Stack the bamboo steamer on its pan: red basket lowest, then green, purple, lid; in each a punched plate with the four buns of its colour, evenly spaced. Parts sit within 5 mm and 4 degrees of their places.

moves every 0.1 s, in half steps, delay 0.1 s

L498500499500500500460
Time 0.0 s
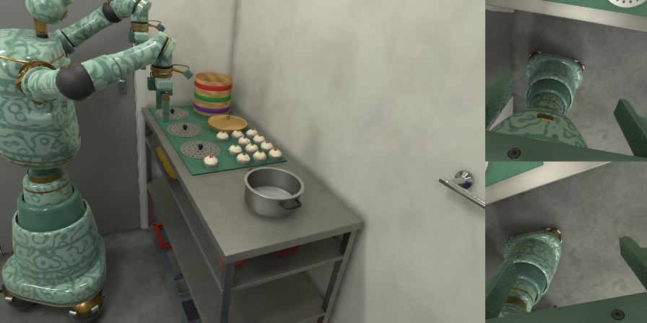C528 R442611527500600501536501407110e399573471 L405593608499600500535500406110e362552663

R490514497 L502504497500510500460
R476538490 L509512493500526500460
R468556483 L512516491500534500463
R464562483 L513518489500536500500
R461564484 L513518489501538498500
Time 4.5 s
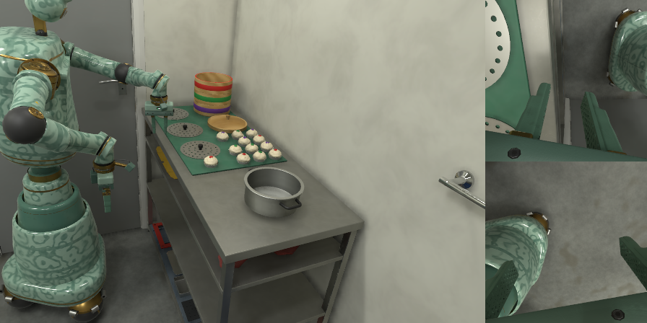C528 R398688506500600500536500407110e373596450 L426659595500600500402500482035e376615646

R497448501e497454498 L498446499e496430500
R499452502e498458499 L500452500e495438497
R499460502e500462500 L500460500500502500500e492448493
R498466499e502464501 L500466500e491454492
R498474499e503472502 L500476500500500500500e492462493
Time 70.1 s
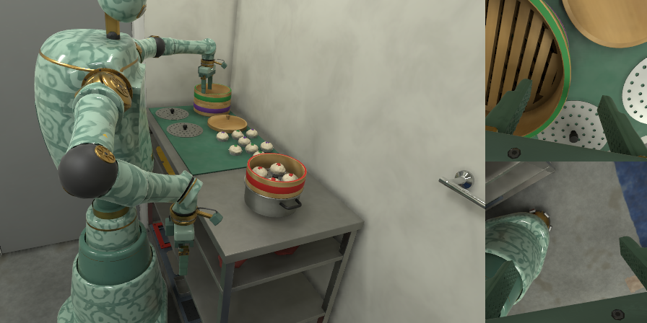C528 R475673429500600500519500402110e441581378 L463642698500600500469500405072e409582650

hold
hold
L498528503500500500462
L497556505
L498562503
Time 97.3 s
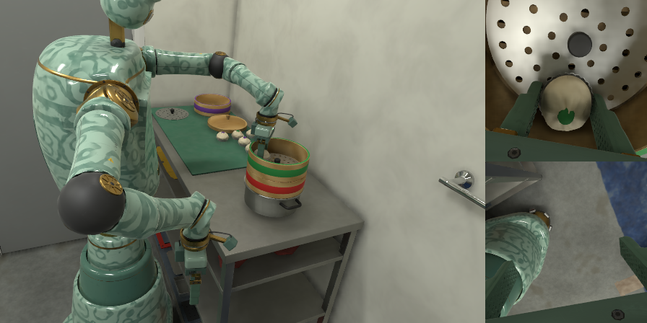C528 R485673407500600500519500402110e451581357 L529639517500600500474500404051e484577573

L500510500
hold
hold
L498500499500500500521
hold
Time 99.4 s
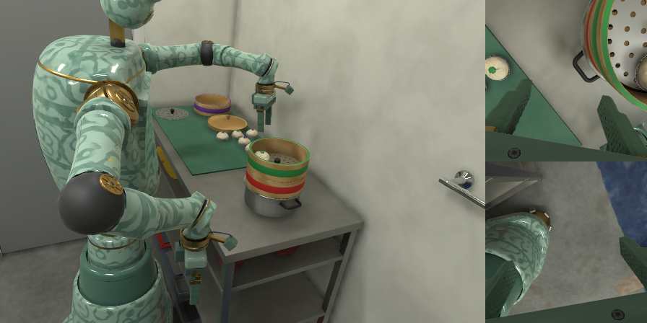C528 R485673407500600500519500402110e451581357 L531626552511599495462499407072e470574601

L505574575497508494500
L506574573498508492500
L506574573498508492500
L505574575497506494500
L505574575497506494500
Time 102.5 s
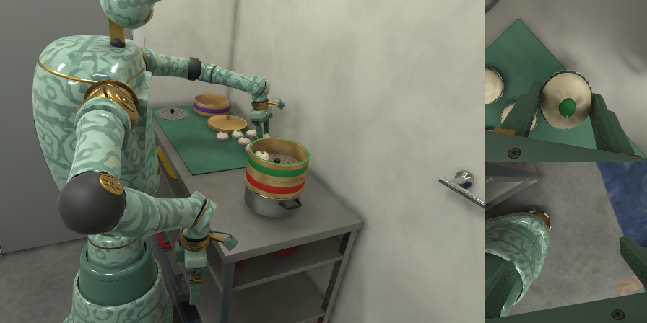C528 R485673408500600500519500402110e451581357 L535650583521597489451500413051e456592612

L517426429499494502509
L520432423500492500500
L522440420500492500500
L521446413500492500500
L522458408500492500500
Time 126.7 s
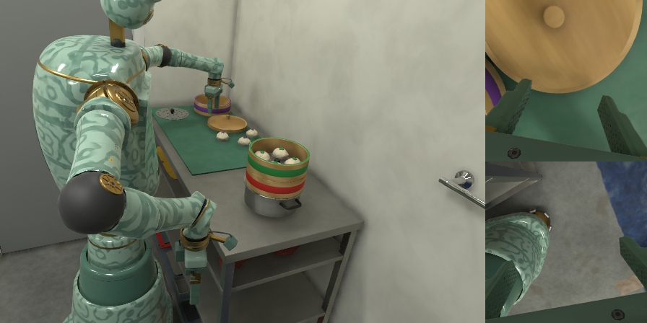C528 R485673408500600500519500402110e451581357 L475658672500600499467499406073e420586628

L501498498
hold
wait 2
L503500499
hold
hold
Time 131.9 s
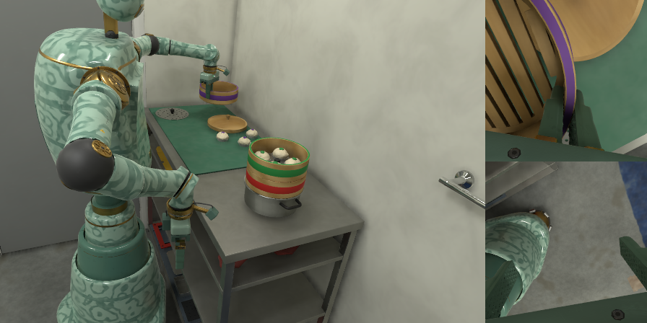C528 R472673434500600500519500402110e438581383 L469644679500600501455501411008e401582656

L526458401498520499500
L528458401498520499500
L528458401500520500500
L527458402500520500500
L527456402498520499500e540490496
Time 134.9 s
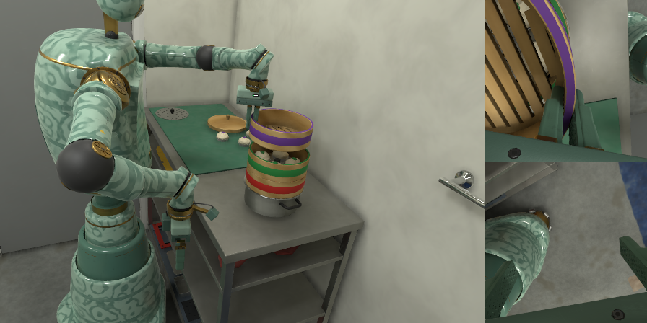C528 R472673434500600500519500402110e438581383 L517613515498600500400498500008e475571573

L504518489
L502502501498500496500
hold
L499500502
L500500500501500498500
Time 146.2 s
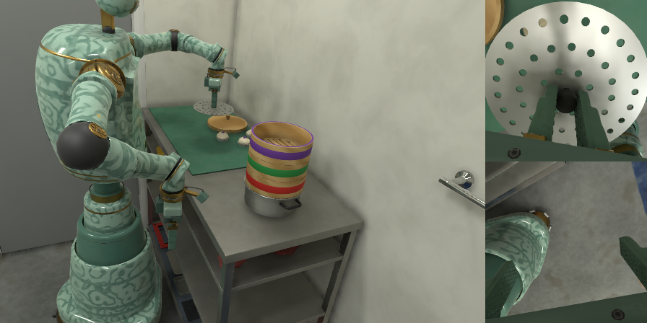C528 R464673452500600500519500402110e430581401 L482631612499600500499500400020e430575662

L557460415
L559460416499498497500
L560462417
L560462417
L559460416
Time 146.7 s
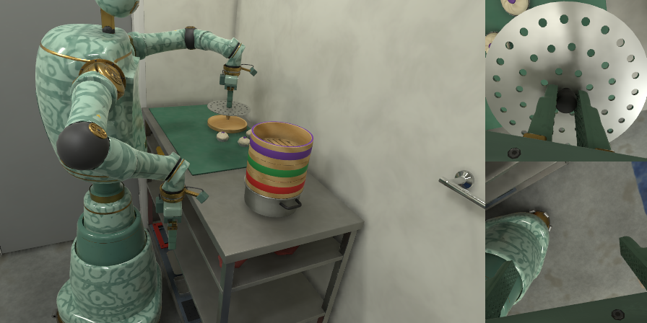C528 R464673452500600500519500402110e430581401 L498620588500600500500500400020e451567642

L559460416498498499500
L559462419
L558464421
L552466428
L541472443501498498500
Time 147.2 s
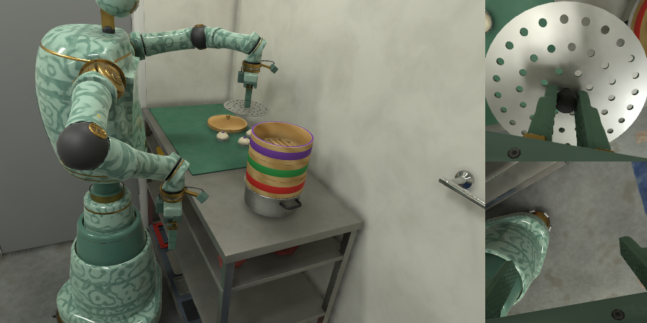C528 R464674452500600500519500402110e430581401 L515610565499600500501500400020e463561614

L524484470
L509494493499500497500
hold
hold
hold
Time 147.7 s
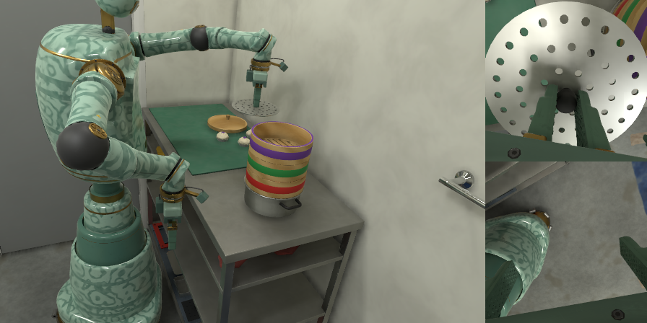C528 R464673452500600500519500402110e430581401 L521606557500600500501500400020e465560601

hold
B501498500
B502490500
B505479500
B508469500
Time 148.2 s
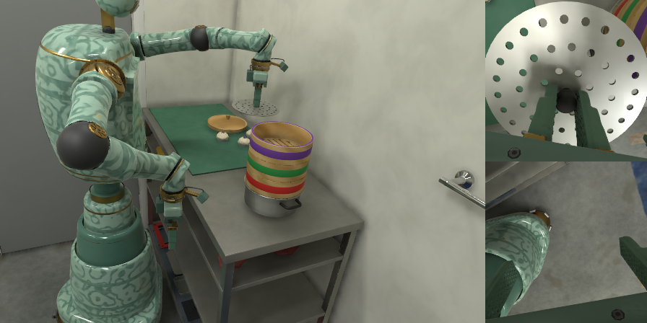C528 R465673451500600499519499402110e431581399 L522606556500600499501499400020e465560600

B510460500
B511454500
B512451500
B512450500
B512452500
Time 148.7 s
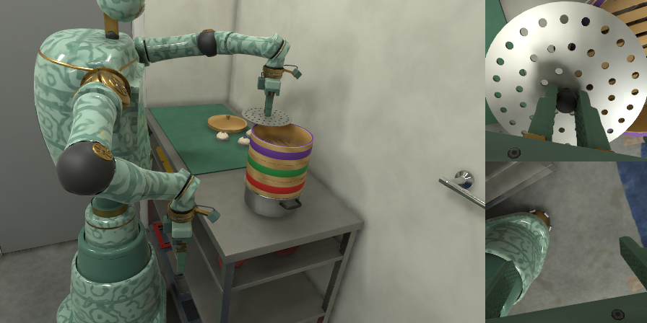C528 R475673429500600500519500402110e441581378 L532606534500600500501500400020e475560579

B511455499
B509462499
B507471500
B505481500
hold
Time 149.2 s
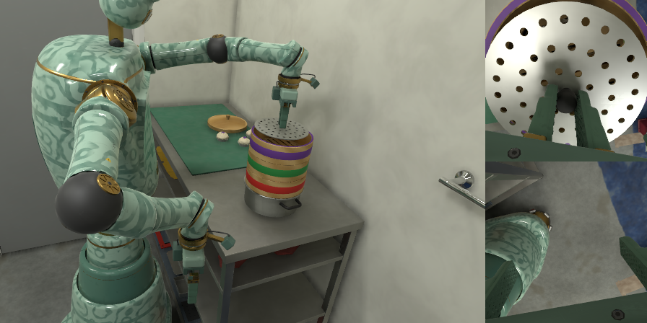C528 R484674407500600500519500402110e450581357 L541606512500600500501500400020e485560557

hold
hold
hold
hold
hold
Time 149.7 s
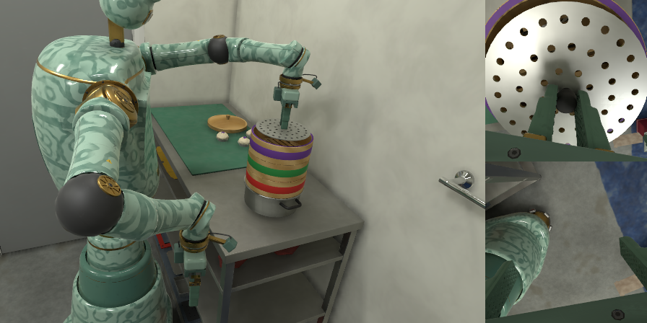C528 R485673406500600500519500402110e451581355 L542606512500600500501500400020e486560556

hold
hold
hold
hold
L499512509
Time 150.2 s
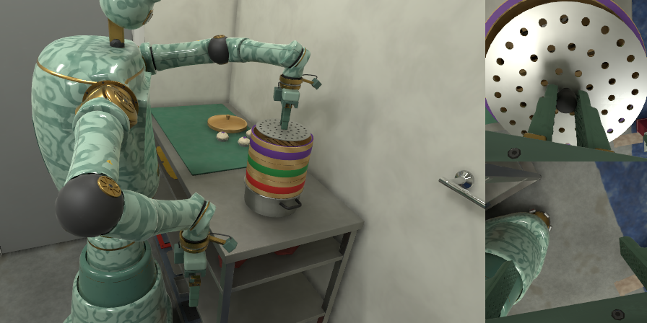C528 R485673406500600500519500402110e451581355 L542606511500600500501500400020e486560556

L498526515
L500540512
L500550504
L499554502
L497552501
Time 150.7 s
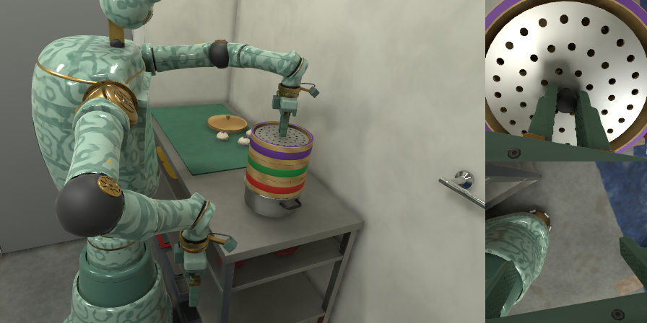C528 R485673406500600500519500402110e451581355 L542615514500600500501500400020e486565559

L497544501
L500532500
L500516500
hold
hold
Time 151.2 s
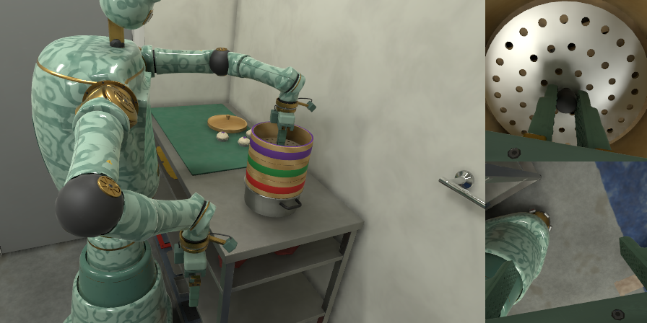C528 R485673406500600500519500402110e451581355 L542625514500600500501500400020e487571560

L498504499500500500540
L498504499500500500540
L498504499500502500540
L500498500500500500519
hold
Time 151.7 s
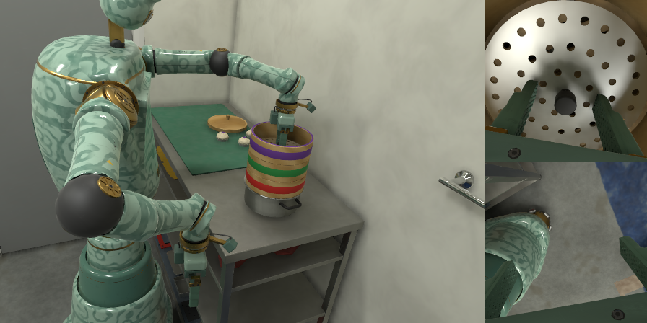C528 R485674406500600500519500402110e451581355 L542626514500600500501500400072e487571560

L497498501500500500500
L497492501
L498460503
L492426509
L474420529500502500500
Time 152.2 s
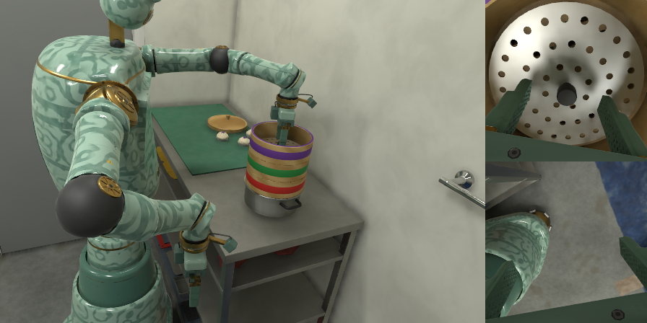C528 R485674406500600500519500402110e451581355 L542620514500600500501500400072e487569560

L457432549500504500500
L444458567500506500500
L435482578501506503500
L432498583501506503500
L437508583501506503500
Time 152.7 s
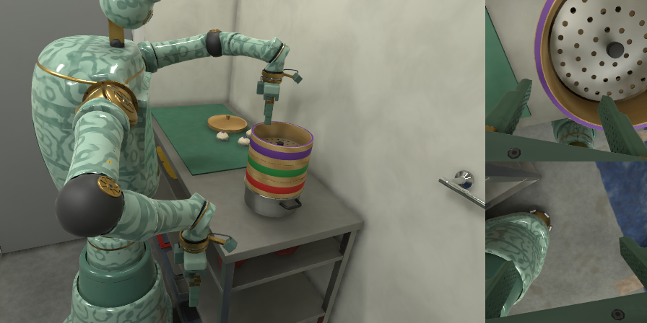C528 R485674406500600500519500402110e451581355 L528607530501600500496500400072e480559580

L442518587501506503500
L448526588501506503500
L454536589501506503500
L460542588501506503500
L467548587501506503500
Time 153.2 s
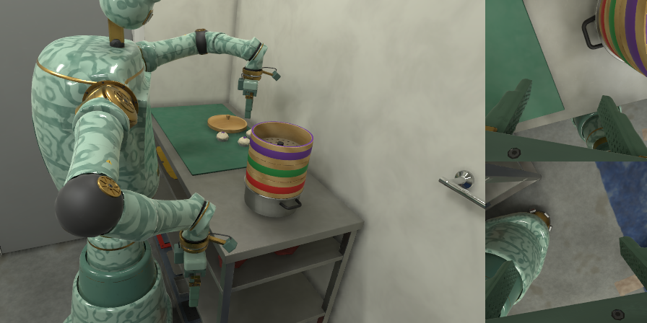C528 R485673406500600500519500402110e451581355 L514614554500600500490500400072e465563603

L472552586500506500500
L475554585500504500500
L477554586502504501500
L478554585502506501500
L476556584500506500500
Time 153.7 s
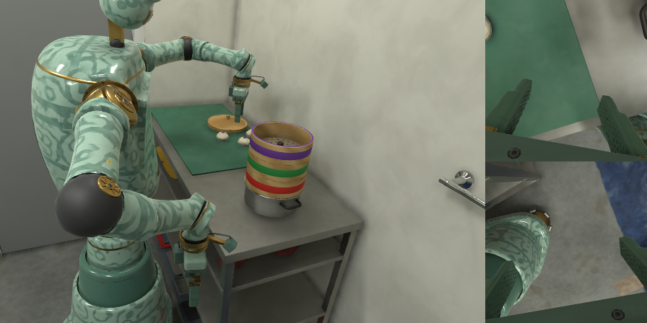C528 R485673406500600500519500402110e451581355 L506629578500600500485500401072e448574618

L476554584500504500500
L478554585501504498500
L478554585501506498500
L479554583503506499500
L478554585502504501500
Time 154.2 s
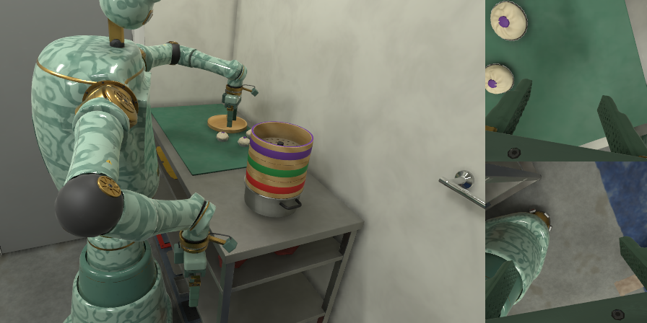C528 R485673406500600500519500402110e451581355 L499645601500600500480500402072e433582625

L478554585500504500500
L478554585501506498500
L478554585501506498500
L479550578501504498500
L483544569501504498500
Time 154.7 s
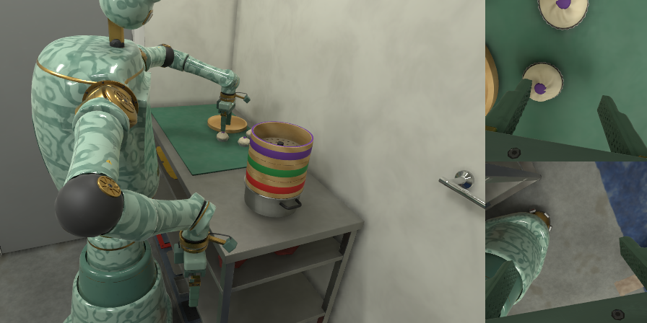C528 R485673406500600500519500402110e451581355 L493660625500600500475499403072e424586626

L491524539
L497506510
hold
hold
hold
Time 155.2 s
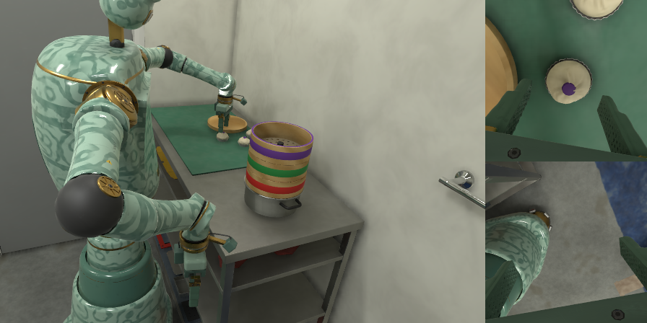C528 R485673406500600500519500402110e451581355 L490665632500600500474500404072e422587626

hold
hold
L501500498
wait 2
L500498500
hold
L499514497
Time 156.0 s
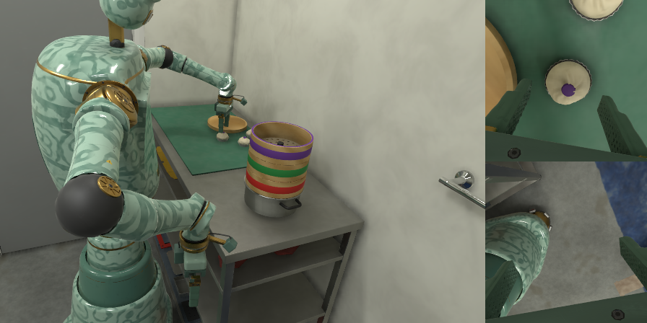C528 R485673406500600500519500402110e451581355 L491665632500600500474500404072e422587626

L498540496
L498552496
L499552497
L498536499
L498514499
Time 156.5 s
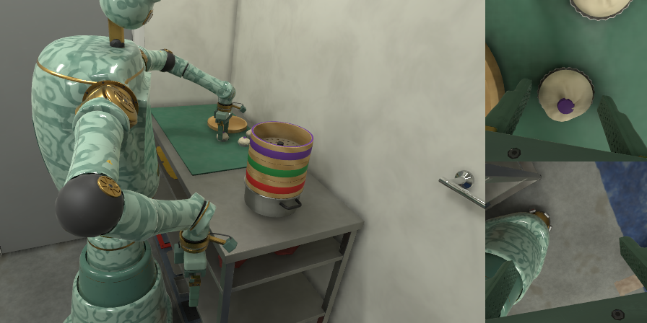C528 R485673406500600500519500402110e451581355 L491675631500600500474500404072e425591625

hold
hold
L500498500502500501478
hold
L500500500
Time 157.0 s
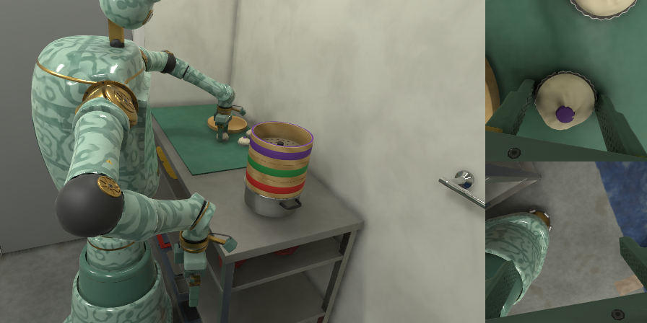C528 R485673406500600500519500402110e451581355 L490677631500600501474501404058e425592625

hold
L501494498498500499493
L511466486
L523434472
L541426454502500501490
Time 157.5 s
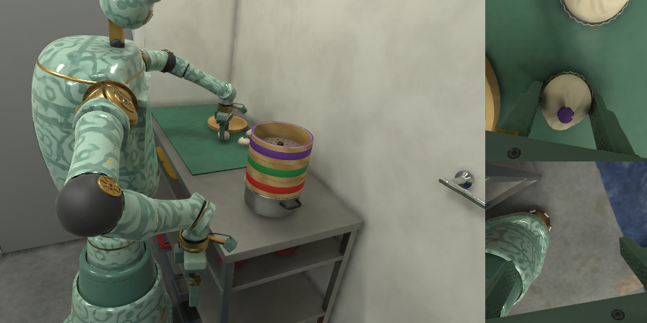C528 R485673406500600500519500402110e451581355 L492672629500600500474500404050e425591625

L550438443
L532466461499500502503
hold
L499498502
hold
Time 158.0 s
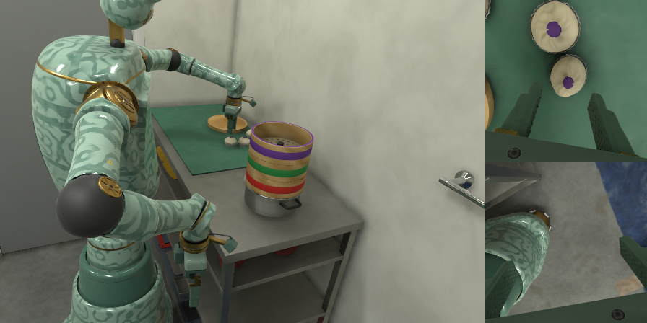C528 R485674406500600500519500402110e451581355 L500661620500600500474500403050e431588624

hold
L503534495500500500522
L504568493
L503574495
L501560498
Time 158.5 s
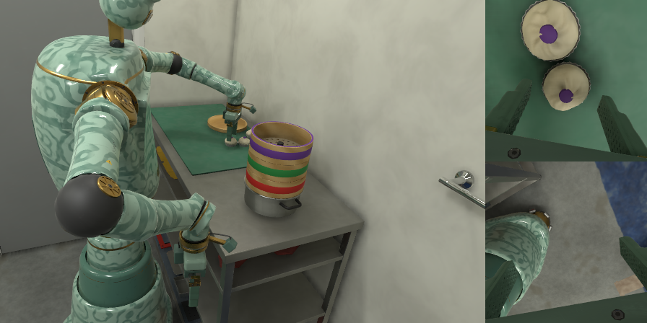C528 R485673406500600500519500402110e451581355 L501671620499600500474500404072e433592623

L498534499
L498510499
hold
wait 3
L497500501
hold
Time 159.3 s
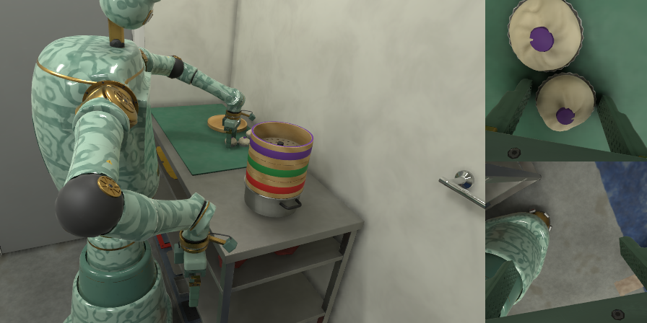C528 R485673406500600500519500402110e451581355 L501677619500600500474500403072e434595622

hold
hold
L500498500500500500478
hold
hold
hold
